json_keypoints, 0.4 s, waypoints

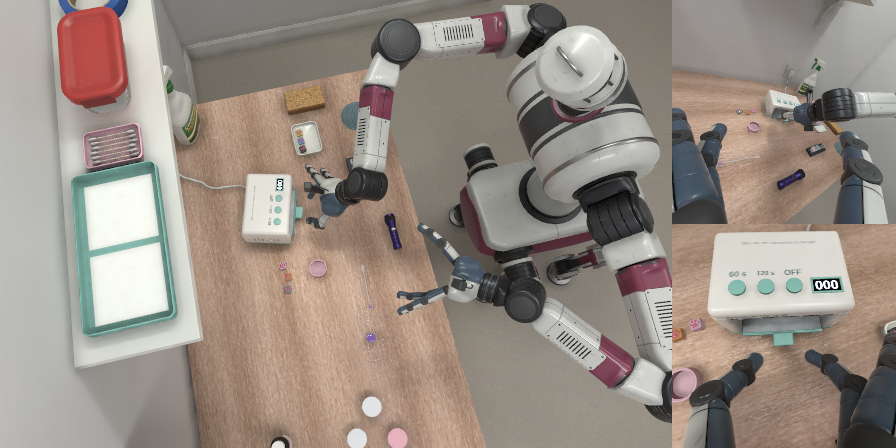R 762 -33 62, 55 -21 -81, -26 -96 7, 48, tips 0 -33 145, 23 103 129, 0 32 147, -23 103 129. L 580 214 250, 77 -58 -26, -49 -80 36, 126, tips 0 76 145, 23 -103 129, 0 -74 147, -23 -103 129. Camera 793 472 1360, -6 -32 -94, -97 23 -2
{"right": {"points": [695.7, -8.1, 159.5, 770.3, -0.6, 59.8, 752.8, -65.7, 64.7], "thumb": [0.0, -33.5, 145.2], "index": [23.0, 102.9, 128.8], "middle": [0.0, 31.8, 146.6], "ring": [-23.0, 102.9, 128.8]}, "left": {"points": [488.0, 284.4, 281.4, 544.6, 155.9, 276.4, 615.8, 272.5, 224.5], "thumb": [0.0, 75.5, 145.0], "index": [23.0, -102.6, 129.2], "middle": [0.0, -74.1, 146.5], "ring": [-23.0, -102.6, 129.2]}}

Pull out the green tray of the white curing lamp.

{"right": {"points": [701.7, -10.5, 149.5, 775.4, -6.5, 50.2, 759.9, -64.4, 54.6], "thumb": [0.0, -31.0, 144.7], "index": [23.0, 101.9, 129.4], "middle": [0.0, 28.3, 146.1], "ring": [-23.0, 101.9, 129.4]}, "left": {"points": [500.7, 306.6, 255.2, 559.6, 183.8, 253.8, 626.0, 283.8, 206.8], "thumb": [0.0, 63.5, 145.0], "index": [23.0, -103.0, 129.2], "middle": [0.0, -61.5, 146.6], "ring": [-23.0, -103.0, 129.2]}}
